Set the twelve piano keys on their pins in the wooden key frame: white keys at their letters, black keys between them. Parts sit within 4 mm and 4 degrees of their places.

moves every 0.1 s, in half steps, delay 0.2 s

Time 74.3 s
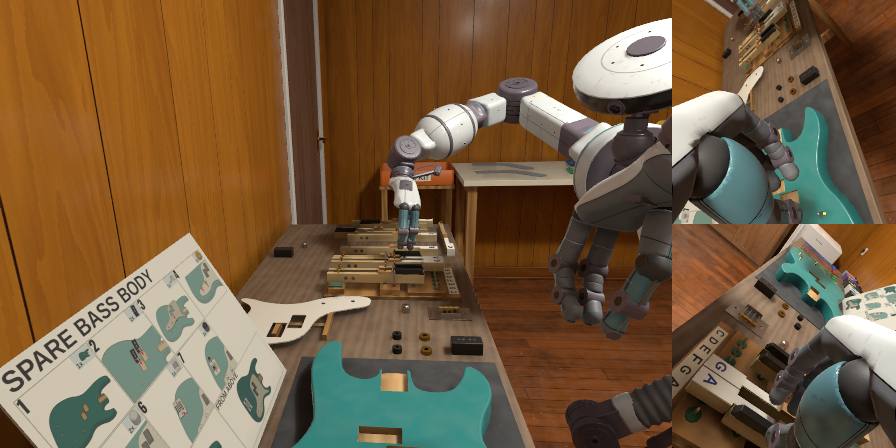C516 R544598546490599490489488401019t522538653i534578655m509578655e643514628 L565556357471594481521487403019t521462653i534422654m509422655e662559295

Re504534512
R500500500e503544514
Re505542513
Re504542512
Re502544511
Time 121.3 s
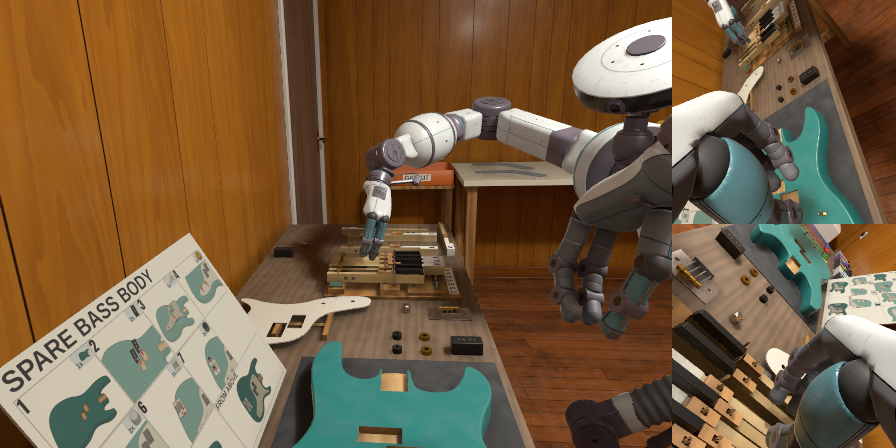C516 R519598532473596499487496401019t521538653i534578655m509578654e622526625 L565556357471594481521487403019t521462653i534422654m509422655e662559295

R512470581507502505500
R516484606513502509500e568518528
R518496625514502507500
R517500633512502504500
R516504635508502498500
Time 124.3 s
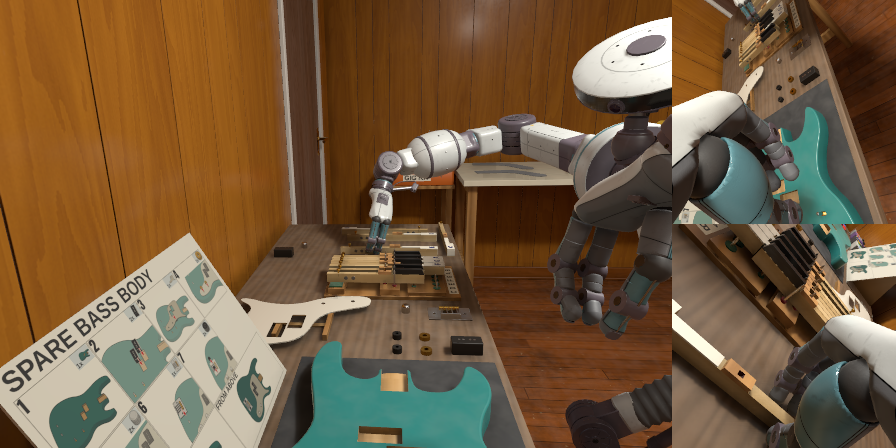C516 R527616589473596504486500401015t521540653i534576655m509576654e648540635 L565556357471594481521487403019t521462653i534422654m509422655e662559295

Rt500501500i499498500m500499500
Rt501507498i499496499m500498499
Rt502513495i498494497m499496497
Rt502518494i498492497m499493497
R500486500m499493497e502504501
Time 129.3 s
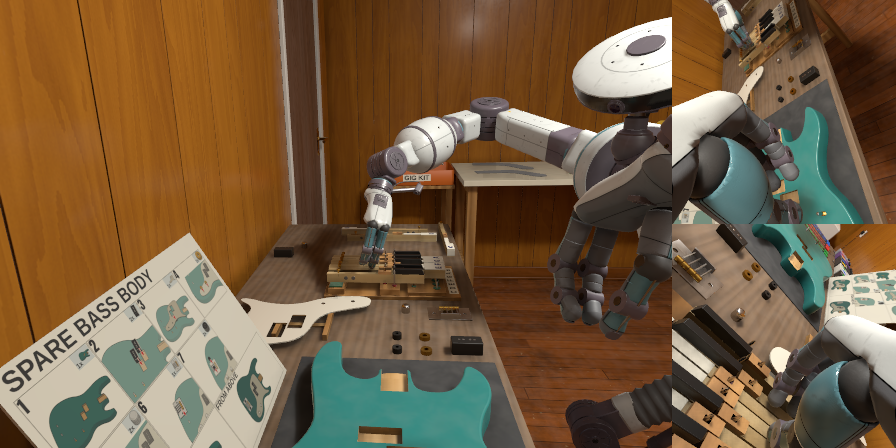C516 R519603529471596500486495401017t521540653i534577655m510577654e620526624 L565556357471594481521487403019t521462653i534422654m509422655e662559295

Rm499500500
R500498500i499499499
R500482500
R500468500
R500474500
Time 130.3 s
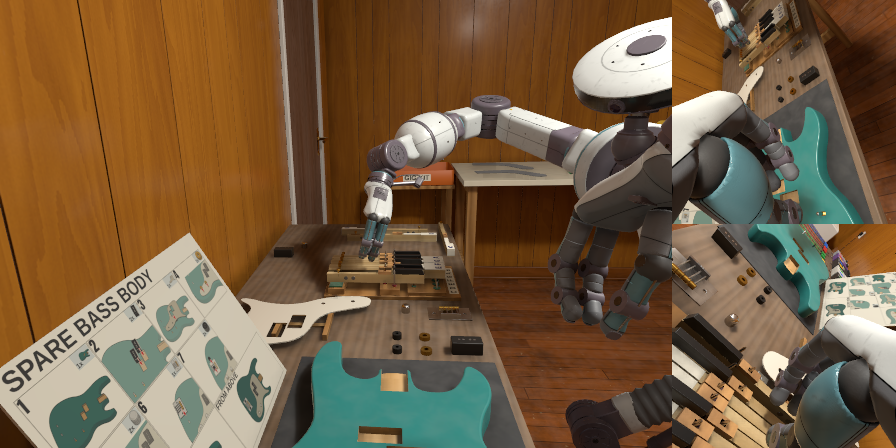C516 R519598529471596500486496401019t521538653i533577654m509578654e621525624 L565556357471594481521487403019t521462653i534422654m509422655e662559295

R504484519
R508470545
R514472578502500501500
R517486602506502502500
R517496619512502504500
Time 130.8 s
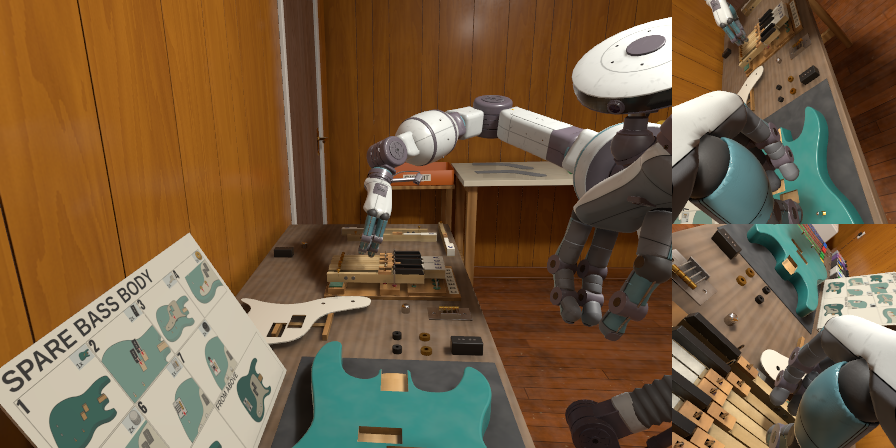C516 R519595533471596500486495401019t521538653i533577654m509578654e624525626 L565556357471594481521487403019t521462653i534422654m509422655e662559295

R519498623517502504500e568524525
R520500626516502501500
R522502627513502499500
R519500630511502498500
R519502630509500497500
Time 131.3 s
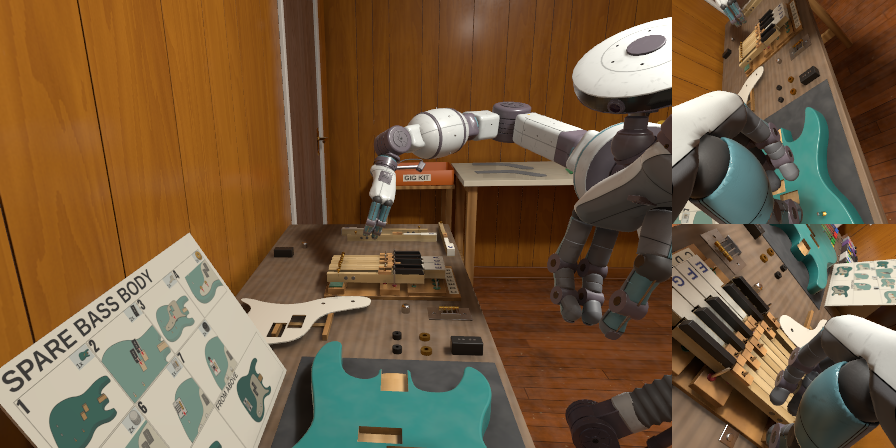C516 R525593566468594510485505401019t521538653i533577654m509578654e645532633 L565556357471594481521487403019t521462653i534422654m509422655e663559295

R518500629508500496500
R518500629503500495500
R518504629495500494500
R519510627486498495500
R514528610486498495500
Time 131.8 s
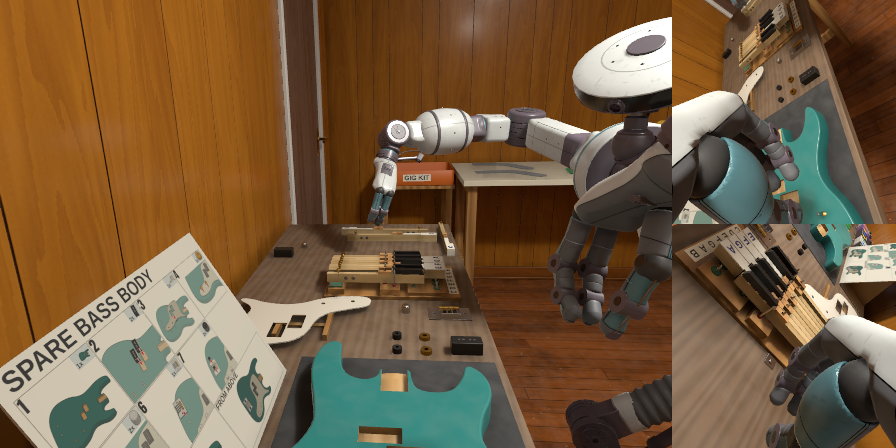C516 R529593595470594514485510402019t521538653i533577654m509578654e655535635 L565556357471594481521487403019t521462653i534422654m509422655e663559295

R511544586490498498500e505524503
R505556552
R503554527
R500534507
R500512500
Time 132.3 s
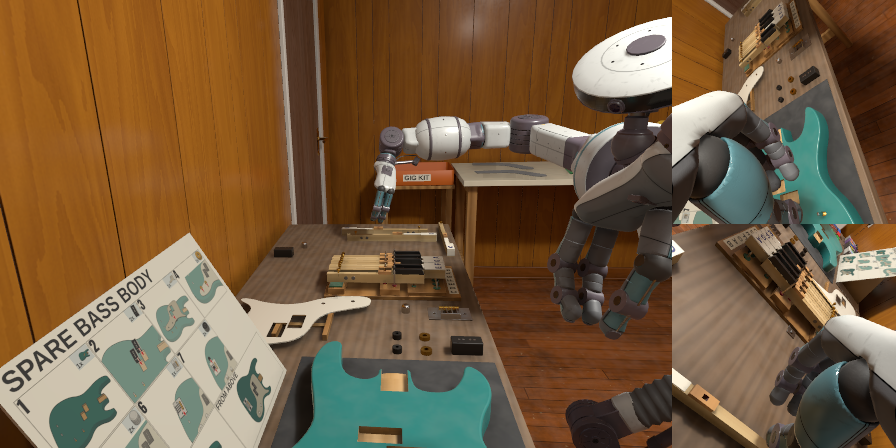C516 R533603620472596503487500401019t521538653i533577654m509578654e657542636 L565556358471594481521487403019t521462653i534422654m509422655e663559295

hold
hold
R498514499
R498526496
R498536496
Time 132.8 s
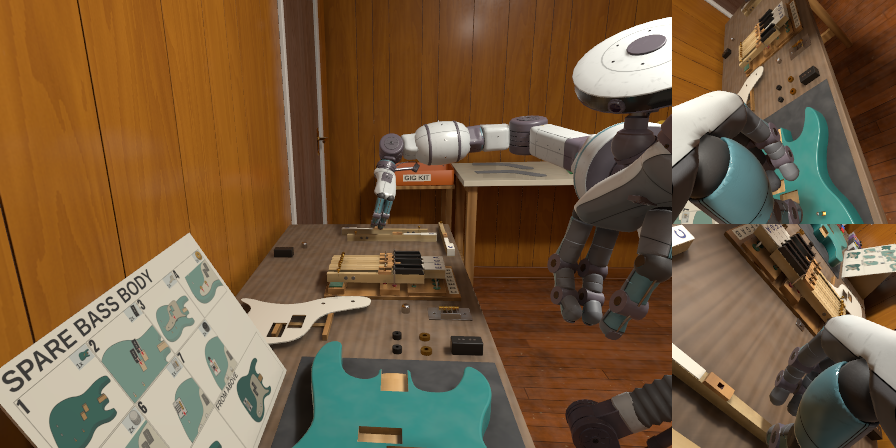C516 R534606621472596504487500401019t521538653i533577654m509578654e657542636 L565556357471594481521487403019t521462653i534422654m509422655e662559295

R498536499
R500534500
R500528500
hold
R502506501
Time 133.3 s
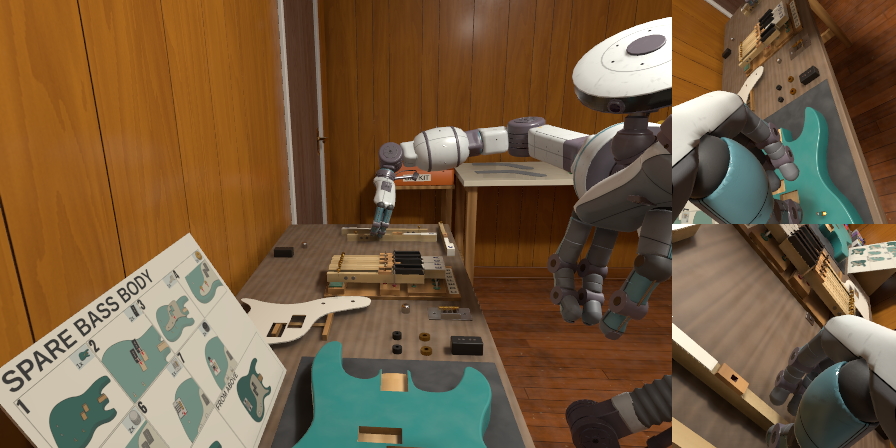C516 R533614620472596504487500401019t521538653i533577654m509578654e656543636 L565556357471594481521487403019t521462653i534422654m509422655e662559295

hold
hold
Rt500501500m500498500
Rt500504500i500497500m500495500
hold
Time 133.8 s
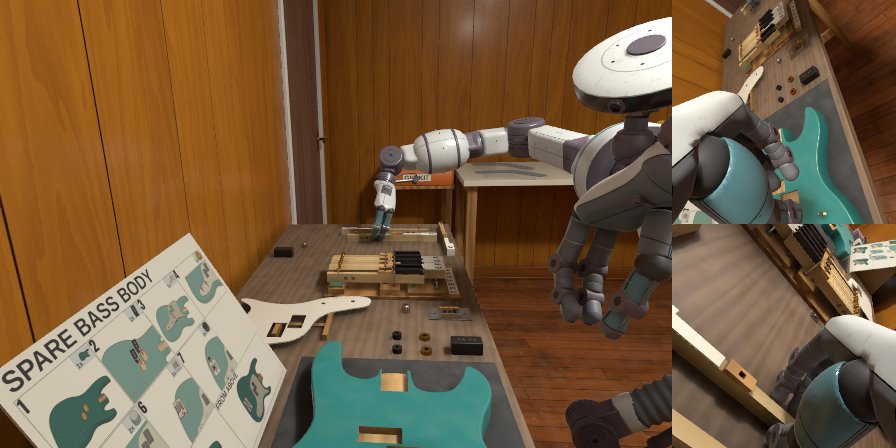C516 R533616620472596504487500401019t521538653i533577654m509578654e656543636 L565556357471594481521487403019t521462653i534422654m509422655e662559295

Rt500504500i500497500m500495500
Rt500504500i500497500m500495500
Rt500499500i500497501m500499500
Ri500496501
Ri500495500m500501499
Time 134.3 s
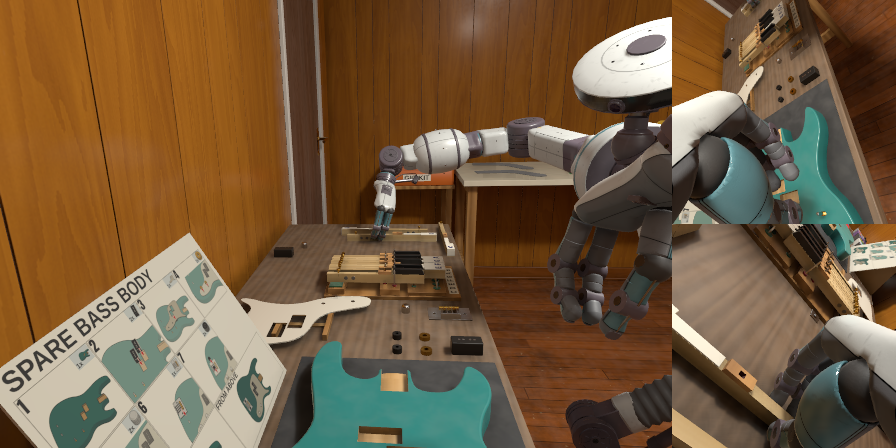C516 R533616620472596504487500401010t521542653i533573654m509572655e656543636 L565556357471594481521487403019t521462653i534422654m509422655e662559295

hold
Rt501508498i500497498m500496498
Rt501515496i499495498m500493498
Rt502519494i499493497m500492497
R500494500t502517495i498492497
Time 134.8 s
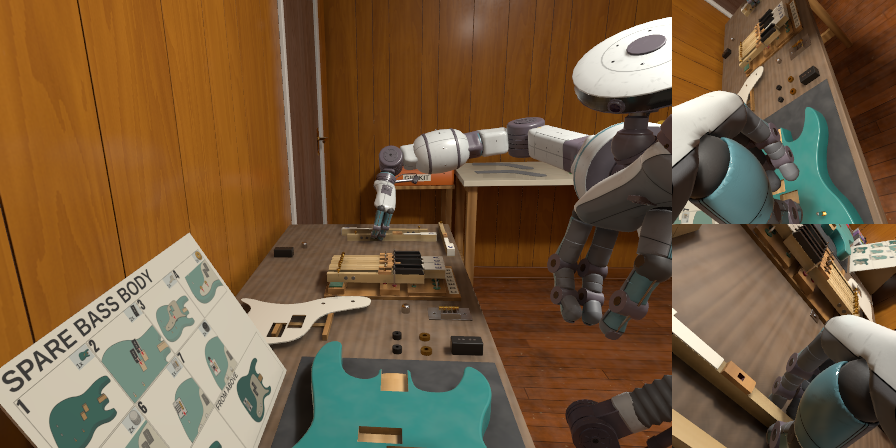C516 R533616620472596504487500401008t521542653i534570655m509571654e656543636 L565556357471594481521487403019t521462653i534422654m509422655e662559295

R500468500m499493497
R499434497
R498402489
R497386476
R492392441499500502500
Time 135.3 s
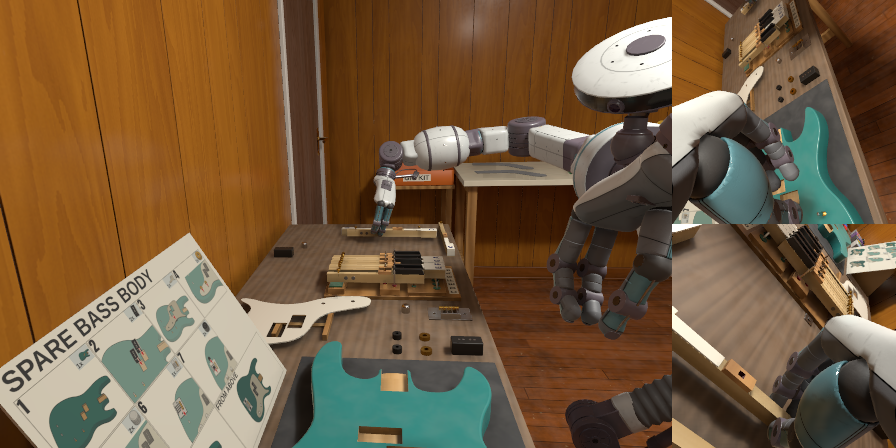C516 R533610620472596504487500401007t521543653i533570655m509571654e657542636 L565556358471594481521487403019t521462653i534422654m509422655e662559295

R486416408498500506500
R484454379499500512500e498492499
R482482368501500513500e496498499
R482498361499500509500e482494497
R480500360497500505500
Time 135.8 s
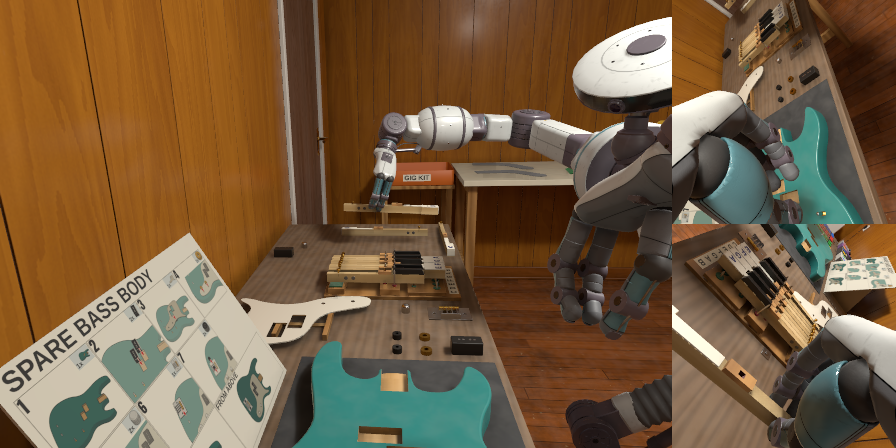C516 R530587603468595504487500401007t521543653i533570655m509571654e657537636 L565556357471594481521487403019t521462653i534422654m509422655e662559295

R479502359494498501500
R479502359
R479502359496498499500
R479502359496498499500e424470476
R478502360495498494500
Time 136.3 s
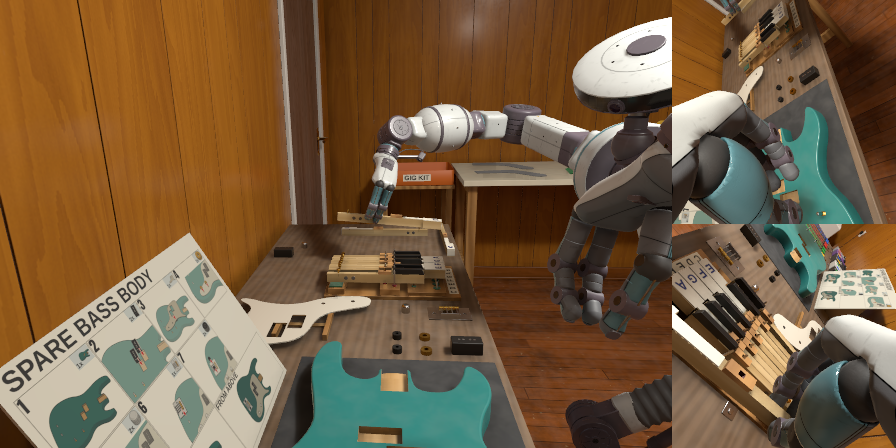C516 R525586568465594503487498401007t521543653i533570655m509571654e647531634 L565556357471594481521487403019t521462653i534422654m509422655e662559295

R477504365495498489500
R477512375497500491500
R480522391496500495500
R488538426
R495546458
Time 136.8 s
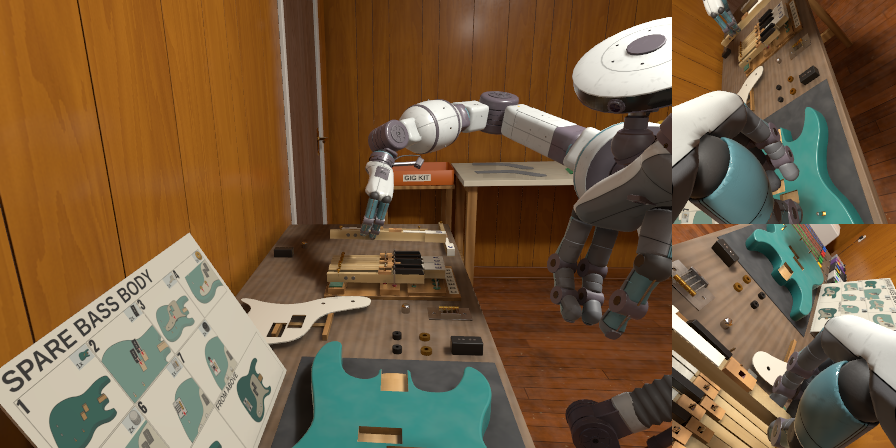C516 R519588530471596501487497401007t521543653i533570655m509571654e621520623 L565556357471594481521487403019t521462653i534422654m509422655e662559295

R499536484
R499516494
hold
hold
R500502500
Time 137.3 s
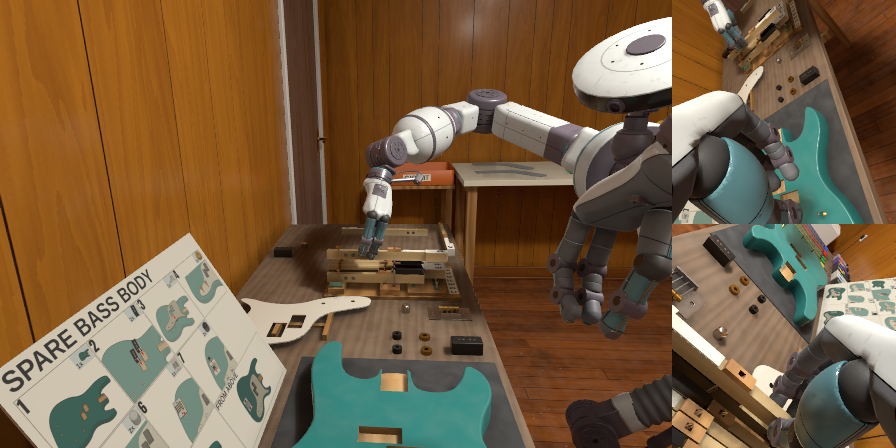C516 R518595522471596500487496401007t521543653i533570655m509571654e617520621 L565556358471594481521487403019t521462653i534422654m509422655e662559295

R500508500501500503500
R500512500
R501512498t501515495m499492496
R500514500
R500518500
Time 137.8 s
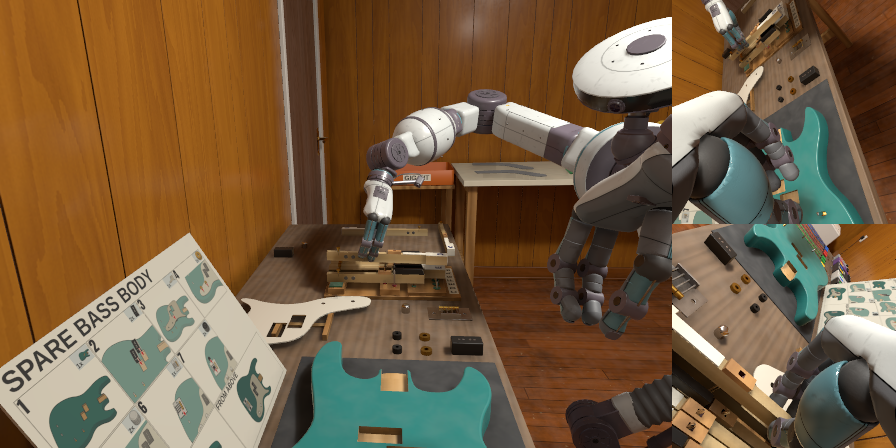C516 R518596522470595500488496401007t521543653i533570655m509571654e617521621 L565556357471594481521487403019t521462653i534422654m509422655e663559295

R500518500
R500516500
R500516500
R500514500
R500508500
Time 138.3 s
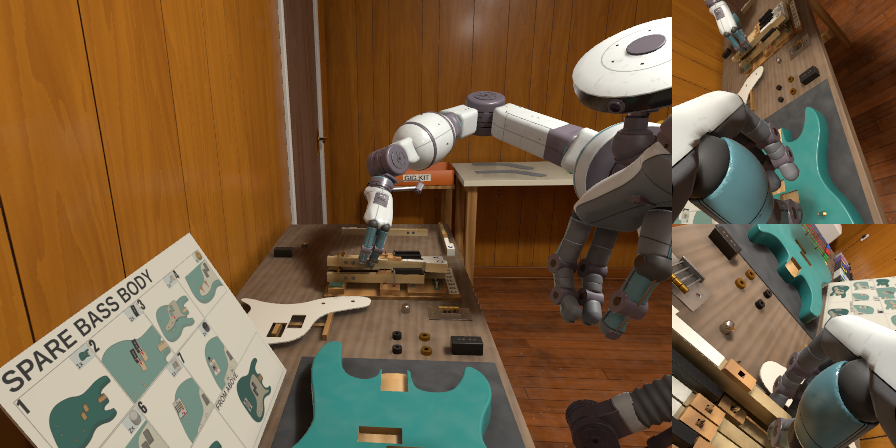C516 R518601522470595500488496401007t521543653i533570655m508570654e616522621 L565556357471594481521487403019t521462653i534422654m509422655e663559295

hold
hold
Rt501511497i499494498m500494498
R500500500t500504499i500498499m500498499
Rt500499500i500501500m500501500
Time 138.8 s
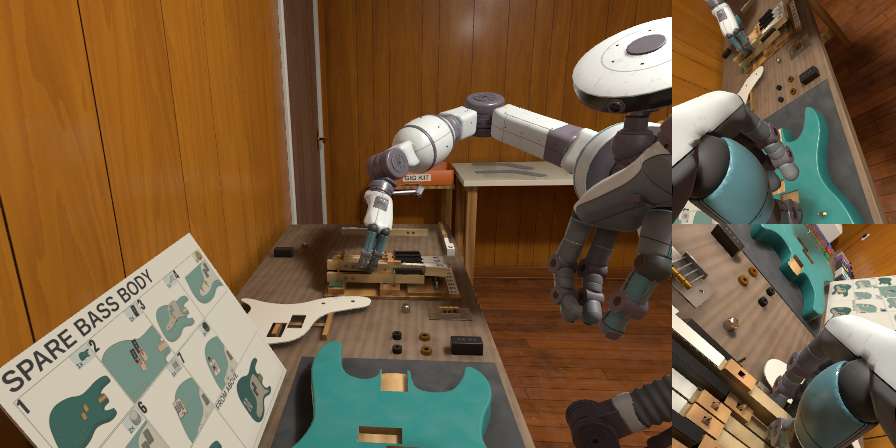C516 R518603522470595500488496401007t521543653i533570655m508570654e615523621 L565556357471594481521487403019t521462653i534422654m509422655e663559295

hold
Ri500501500m500501500
Rt500499500i500501500m500501500
Rt500497500i500503500m500503500
Ri500506500m500505500
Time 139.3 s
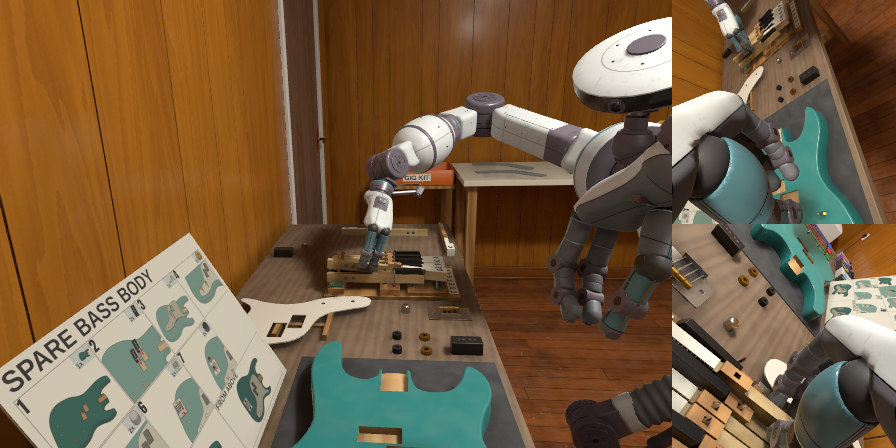C516 R518603522470595500488496401010t521541653i533572655m508572654e615523621 L565556357471594481521487403019t521462653i534422654m509422655e663559295

Rt500498500i500505500
hold
hold
Rm501501501
R500498500
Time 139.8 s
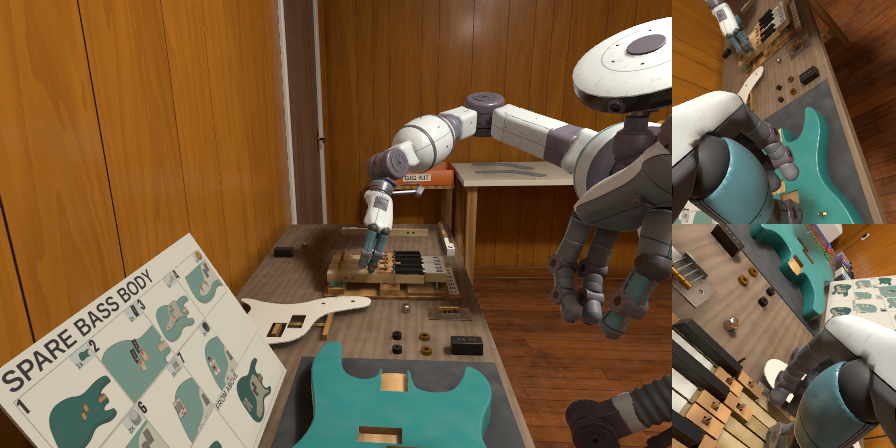C516 R518602522470595500488496401018t521539653i533578655m508577654e615523621 L565556357471594481521487403019t521462653i534422654m509422655e663559295

R500484500
R502468501
R500472500
hold
R500502500
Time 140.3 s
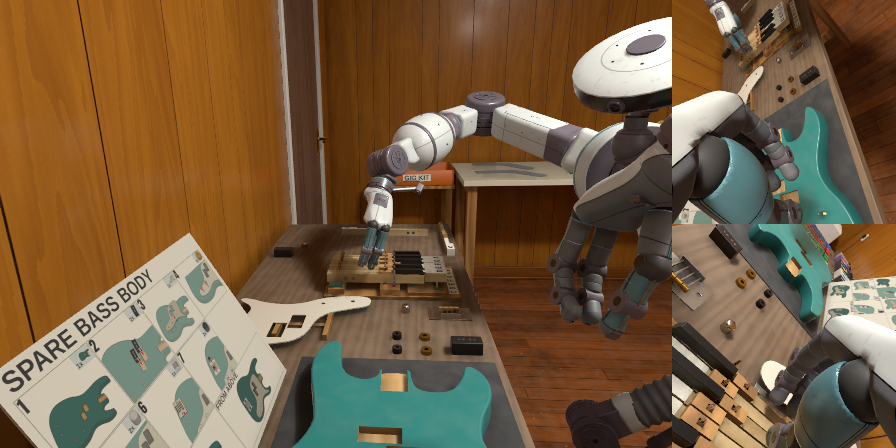C516 R518598522469595500488496401019t521538653i533578655m509578655e617521621 L565556357471594481521487403019t521462653i534422654m509422655e663559295

hold
hold
hold
R513484516
R525472537500502500500
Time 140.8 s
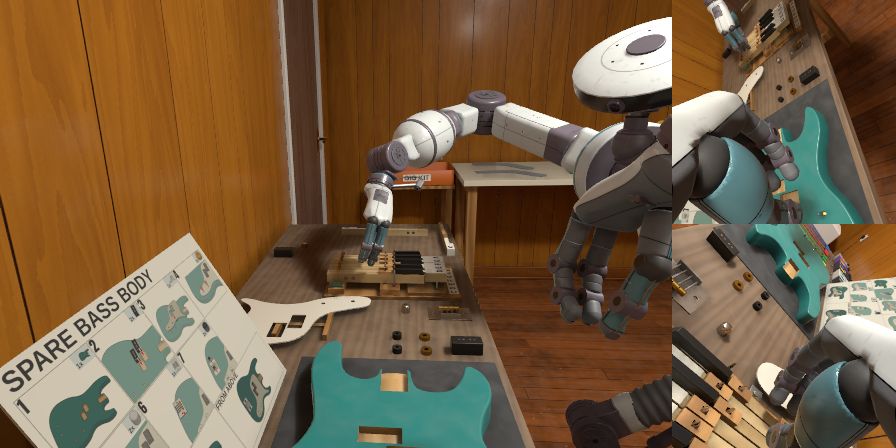C516 R518598522470595500488496401019t521538653i533578655m509578655e616521621 L565556357471594481521487403019t521462653i534422654m509422655e663559295

R545472565500512500500
R560486583500524500500
R568494596500534500500
R570498599499538502500
R570500599496542502500e641560539
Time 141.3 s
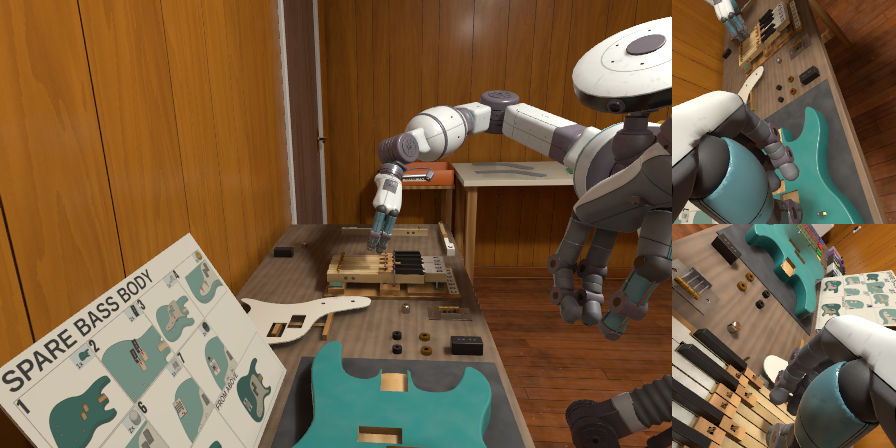C516 R526594534470595502479496402019t521538653i533578655m509578655e631522627 L565556357471594481521487403019t521462653i534422654m509422655e663559295

R568500598493546500500
R567500597492550502500
R567500597492550502500
R565500596492552502500
R565500596492552502500
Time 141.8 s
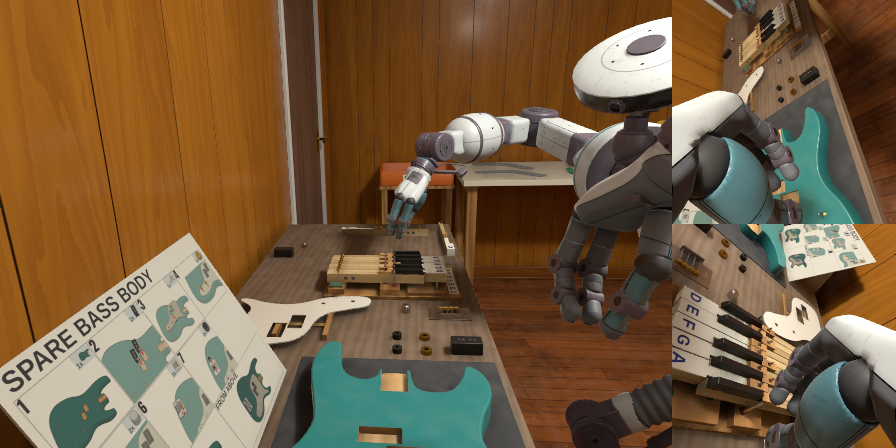C516 R546593562470595510441490420019t521538653i533578655m509578655e675543637 L565556358471594481521487403019t521462653i534422654m509422655e663559295

R565500596493554503500
R565500596496554502500e602610469
R565498596496552502500e594590463
R565500596497552501500e579580460
R564500598501552491500e555552470
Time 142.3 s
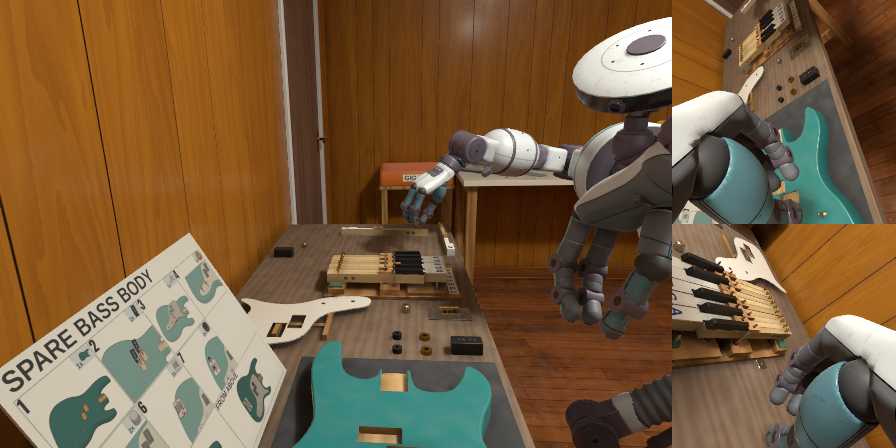C516 R561593584474595515414484452019t521538653i533578655m509578655e699568632 L565556358471594481521487403019t521462653i534422654m509422655e663559295

R562500597507550483500e531524483
R560502595508546478500e518506491
R557510593508542478500e515504493
R551524581505534482500e521508490
R543540568504526488500e523512484
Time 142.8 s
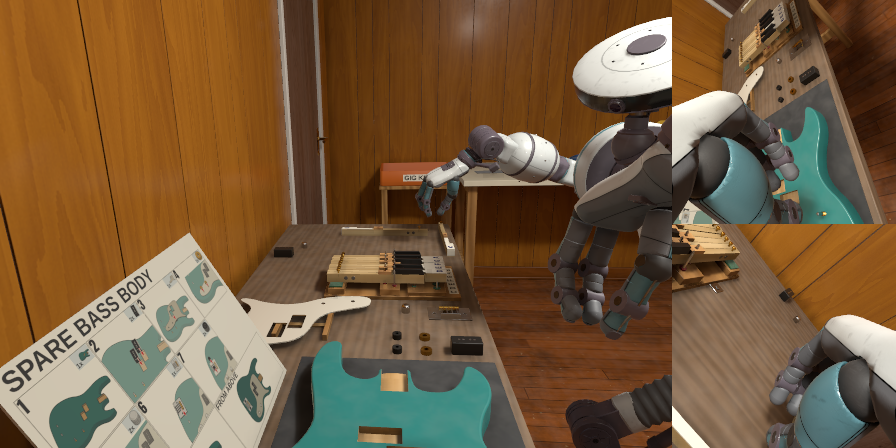C516 R580594611492597525400493497019t521538653i533578655m509578655e714582625 L565556357471594481521487403019t521462653i534422654m509422655e662559295

R526552543503516492500e527514485
R512552521e521510488
R503534507
hold
hold
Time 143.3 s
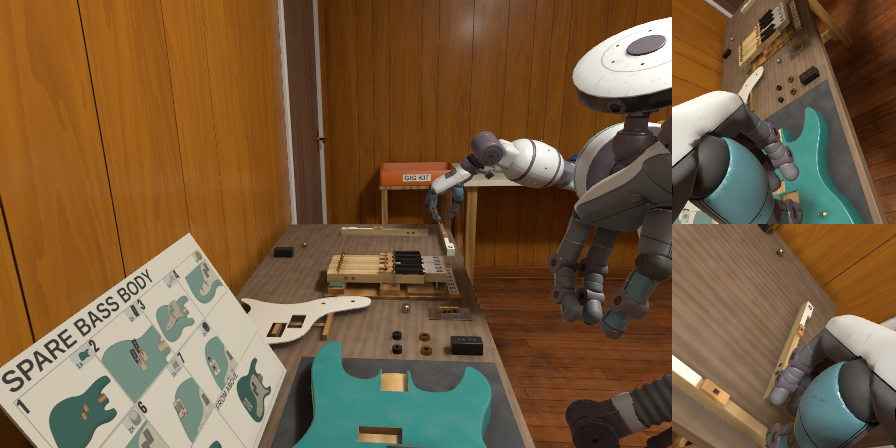C516 R588604623503596527401500514019t521538653i533578655m509578655e719585621 L565556358471594481521487403019t521462653i534422654m509422655e662559295

hold
R499514502
R499526502500498500500
R499536502
R499534502
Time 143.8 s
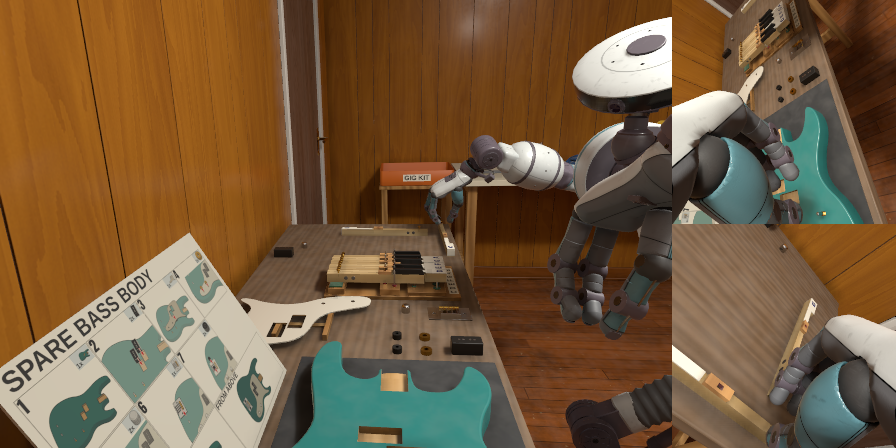C516 R588606623504596527401500513019t521538653i533578655m509578655e720585621 L565556357471594481521487403019t521462653i534422654m509422655e662559295

R500534500
R498528499
hold
R500506500
hold
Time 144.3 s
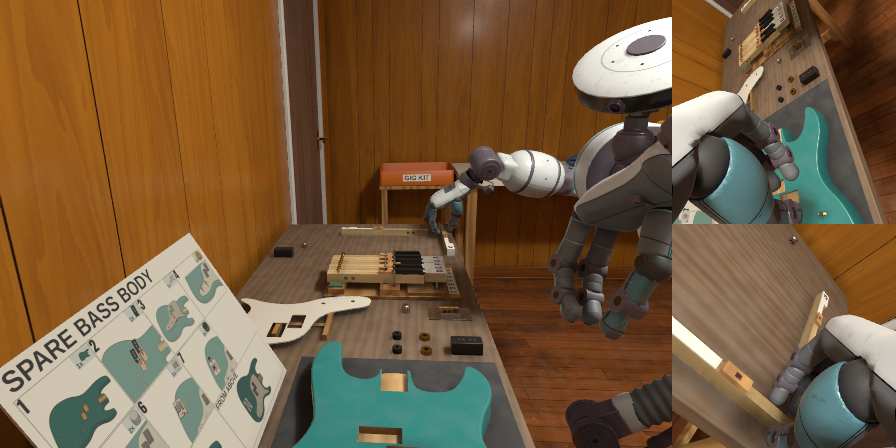C516 R588615624504596527401500513019t521538653i533578655m509578655e722587619 L565556357471594481521487403019t521462653i534422654m509422655e662559295

hold
Rt500501500i500498500m500497500
Rt500505500i500494500m500494500
hold
Rt500504500i500494500m500494500
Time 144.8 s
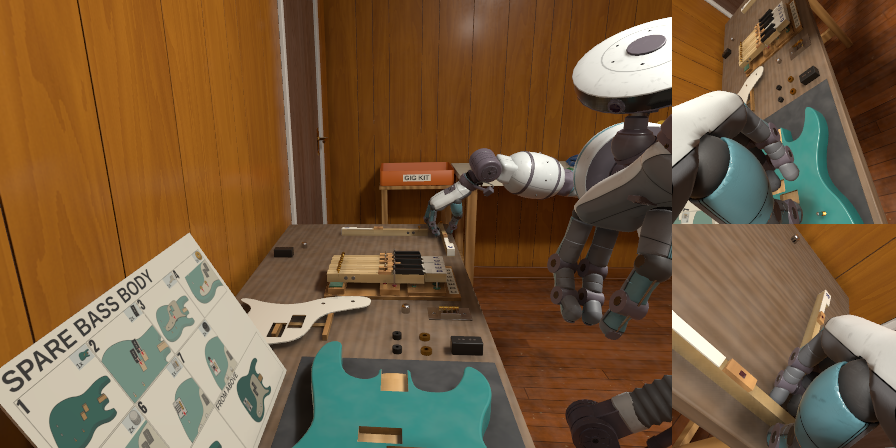C516 R588616624504596527401500512017t521539653i533577655m509576655e722587619 L565556357471594481521487403019t521462653i534422654m509422655e662559295

Ri500494499m500499499
Rt500503499i500498499m499498499
Rt501510497i499497498m499496498
Rt502516495i499494498m499493497
R500494500t502516495i498492498m499492497
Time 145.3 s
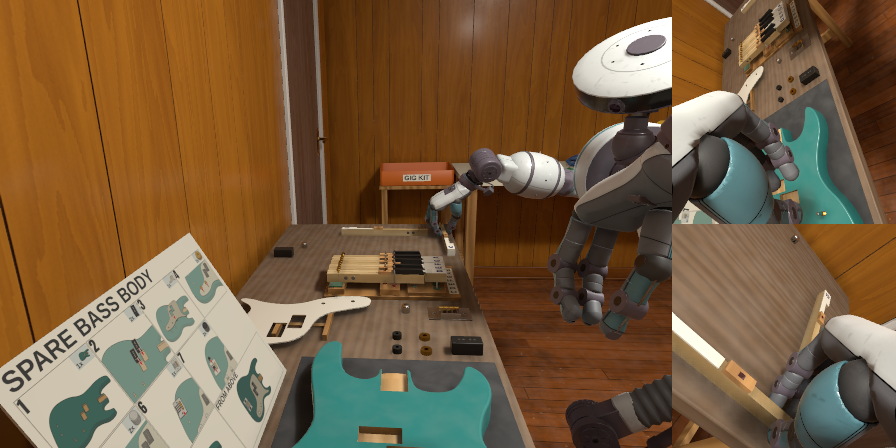C516 R588616623504596527401500512009t521542654i534571655m509572655e722587619 L565556357471594481521487403019t521462653i534422654m509422655e662559295

R500468500i499492497
R498438499
R496408492500498500500t502516495
R490390483500494500500e458464529
R474394457501486498500e448448540
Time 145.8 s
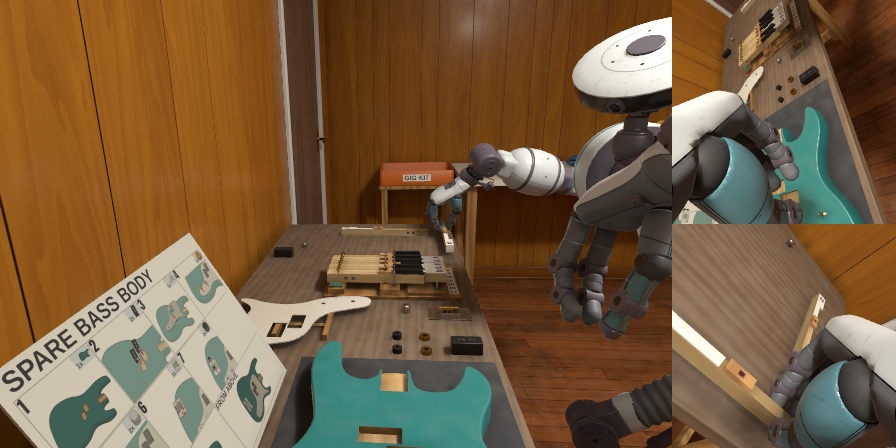C516 R587607623503596527401500512007t521543653i534571654m508571655e719585621 L565556358471594481521487403019t521462653i534422654m509422655e662559295

R456412430503476499500e434438542
R440448407503466499500e431436540
R434478396502460501500e437432534
R431496389503456502500
R433500390505454503500
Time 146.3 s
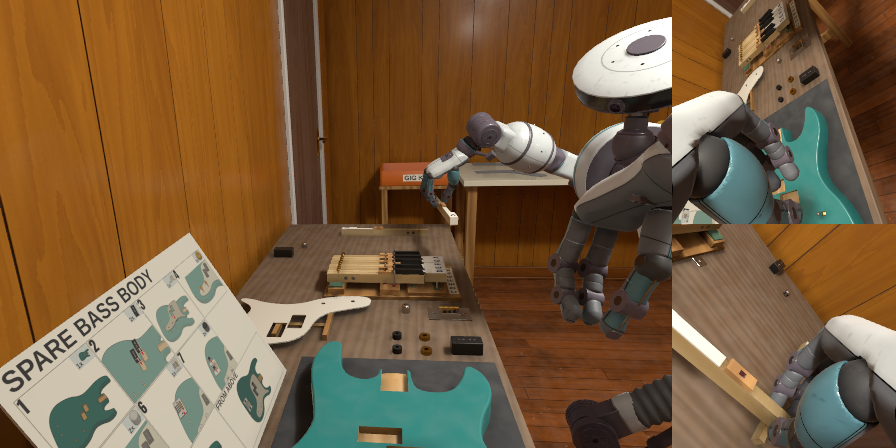C516 R579587611499596529400500496007t521544653i534571654m508571655e707574629 L565556357471594481521487403019t521462653i534422654m509422655e662559295

R433502390503452502500
R434502391503450502500
R433502393502448504500
R435502394501446506500
R434502396499446504500
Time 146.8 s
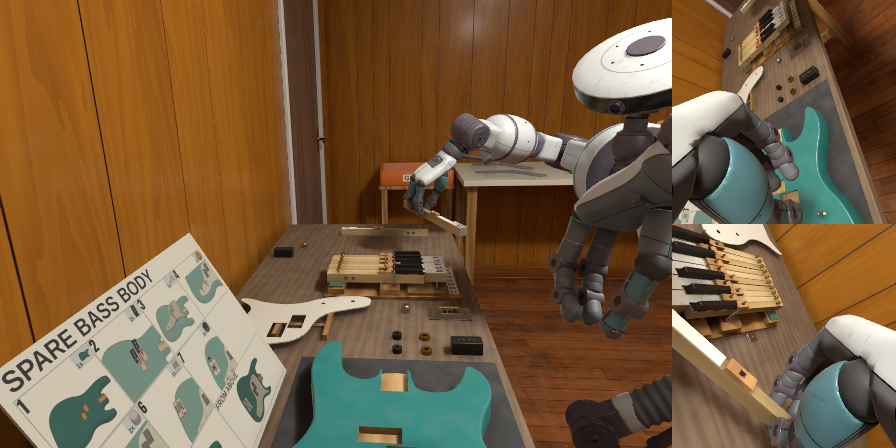C516 R560586580484594530412500453007t521544653i534571654m508571655e684550637 L565556357471594481521487403019t521462653i534422654m509422655e662559295

R434502396499446504500
R434500396498448503500e391426488
R431500396497448501500e383432482
R429502395495450497500e373436473
R426502396493452495500e367444464
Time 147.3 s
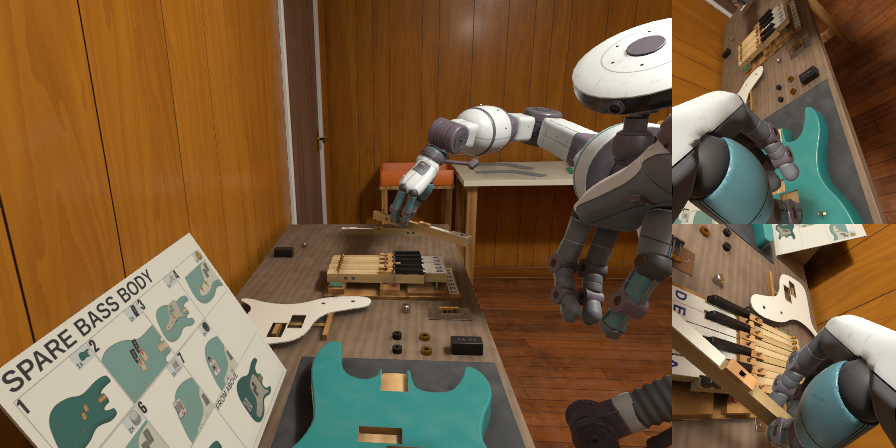C516 R542586553470593520442499419007t521544653i534571654m508571655e657530635 L565556357471594481521487403019t521462653i534422654m509422655e662559295

R426500396495456494500e364460457
R428502397495460494500e363478452
R435514404496468495500
R445524418497476498500
R462538442497484501500t501516495m500493497
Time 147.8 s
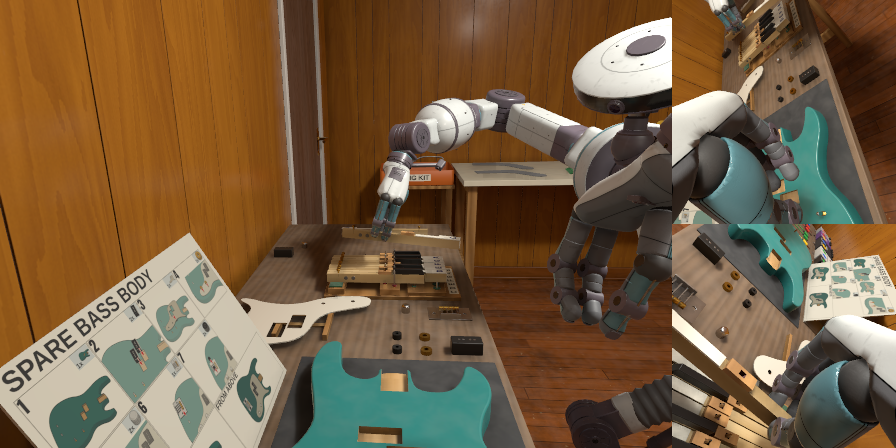C516 R524587526470595505477498403007t521544653i534571654m508571655e623520623 L565556357471594481521487403019t521462653i534422654m509422655e662559295

R478544468
R492532490499498502500
R498512499
hold
hold
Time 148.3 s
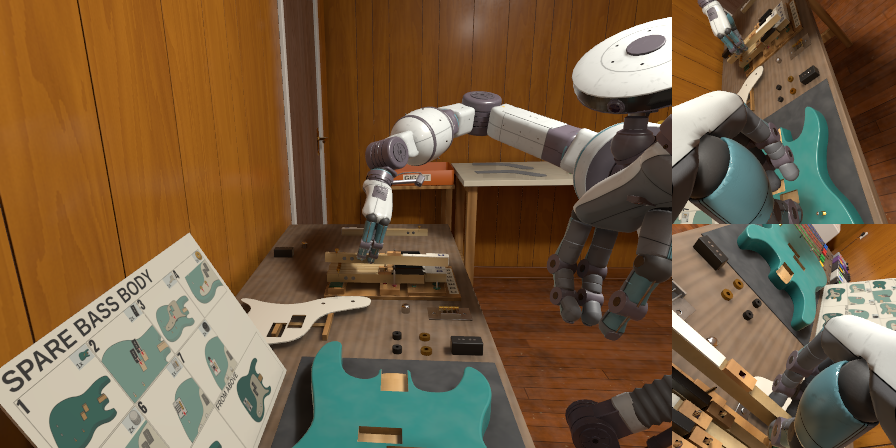C516 R517595515471596501487497401007t521544653i534571654m509571655e612522619 L565556357471594481521487403019t521462653i534422654m509422655e662559295

R501502498500498500500
R501508498502496501500
R501512498
R501512498
R500514500
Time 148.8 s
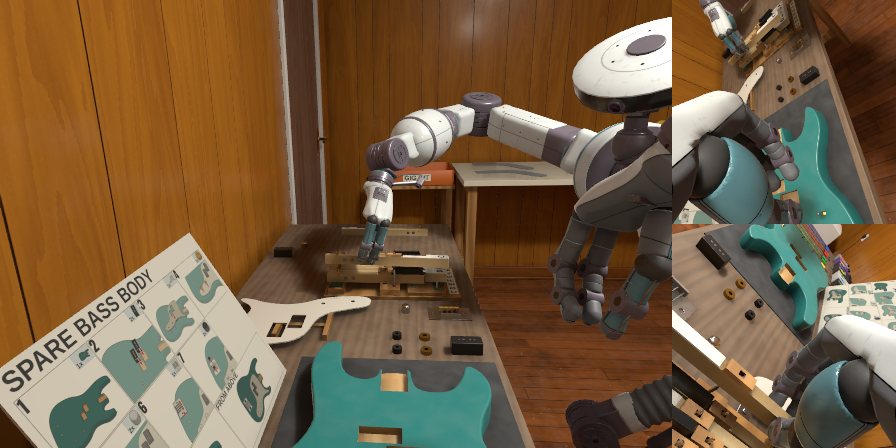C516 R517596515470595501488497401007t521544653i534571654m509571655e612522619 L565556357471594481521487403019t521462653i534422654m509422655e662559295

R500516500
R500518500
R500520500
R500522500
R500520500
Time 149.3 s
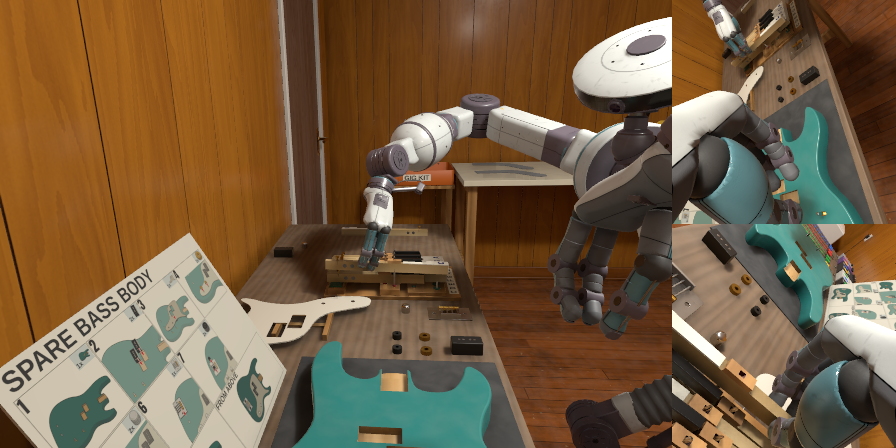C516 R517600515470595501488497401007t521544653i534571654m509571655e611524619 L565556357471594481521487403019t521462653i534422654m509422655e662559295

R500512500
hold
hold
hold
Rt500508498i499496499m500496499
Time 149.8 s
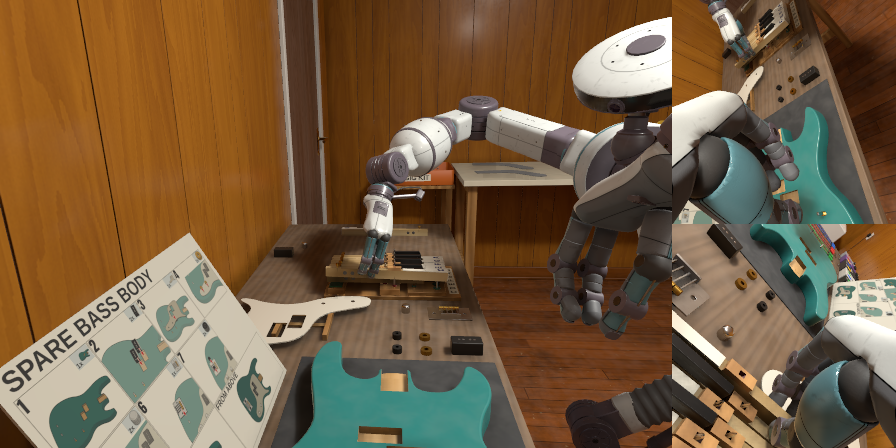C516 R517604515470595501488497401007t521544653i534571654m509571655e610525619 L565556357471594481521487403019t521462653i534422654m509422655e662559295

Rt501500500i500499500m500499500
Rt500499500i500501500m500501500
hold
Rt500500499i500501500m500501500
Ri500501500m500501500
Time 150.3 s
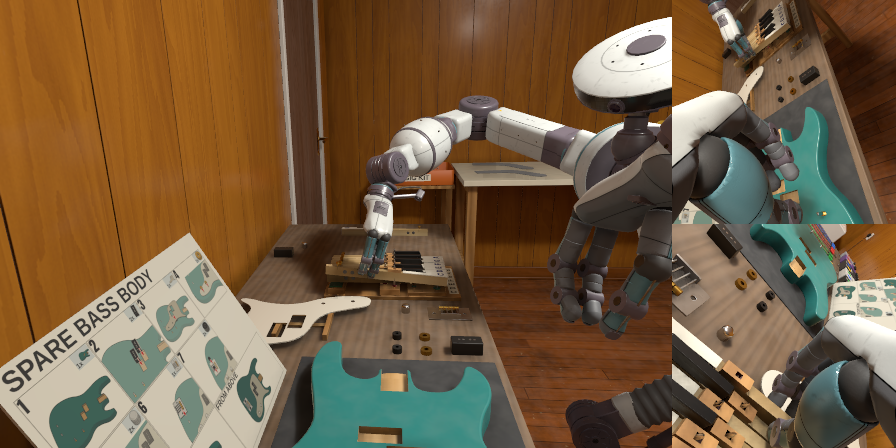C516 R517604515470595501488497401010t522542653i534572655m509571655e610525619 L565556357471594481521487403019t521462653i534422654m509422655e662559295

Rt500496500i500505500m500506500
hold
hold
hold
hold
